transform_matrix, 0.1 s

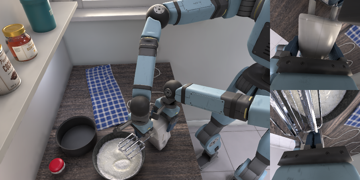R 710 -215 153, -1 0 -100, 9 -100 0, 3. L 596 -204 154, 25 2 -97, 10 -100 0, 86. Camera 982 139 842, -41 -58 -70, -81 59 -2
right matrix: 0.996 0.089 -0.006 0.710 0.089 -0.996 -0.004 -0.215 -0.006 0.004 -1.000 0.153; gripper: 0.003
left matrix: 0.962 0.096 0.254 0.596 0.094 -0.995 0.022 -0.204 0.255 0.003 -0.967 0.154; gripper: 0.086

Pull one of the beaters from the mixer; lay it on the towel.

right matrix: 0.996 0.090 -0.005 0.719 0.090 -0.996 -0.004 -0.214 -0.006 0.003 -1.000 0.153; gripper: 0.000
left matrix: 0.963 0.088 0.254 0.596 0.086 -0.996 0.020 -0.205 0.255 0.003 -0.967 0.154; gripper: 0.075
